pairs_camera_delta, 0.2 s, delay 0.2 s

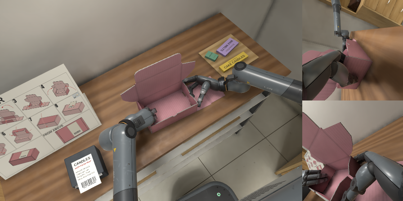R 156 -29 939, -77 63 3, -53 -66 53, 96, tips 16 -25 116, 30 113 120, 6 110 127, -12 35 104. L -22 68 899, 1 -12 99, -89 45 7, 15, tips 16 -31 125, 25 -64 123, 6 -62 121, -13 -42 59. Base. Camera 858, -7 -47 -88

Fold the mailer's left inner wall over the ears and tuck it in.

R: position x=-1 y=+3 z=+4 rotation rx=-0.5 ry=+0.3 rz=-0.1 thumb thumb_x=+1 thumb_y=+2 thumb_z=+1 index index_x=+1 index_y=+7 index_z=-3 middle middle_x=+0 middle_y=+8 middle_z=-2 ring ring_x=-1 ring_y=+11 ring_z=+6 | L: position x=-2 y=+9 z=+14 rotation rx=-0.7 ry=+0.6 rz=-0.3 grip=-15 thumb thumb_x=+2 thumb_y=-11 thumb_z=-3 index index_x=-1 index_y=+8 index_z=-3 middle middle_x=+0 middle_y=+8 middle_z=-3 ring ring_x=+0 ring_y=+1 ring_z=+1
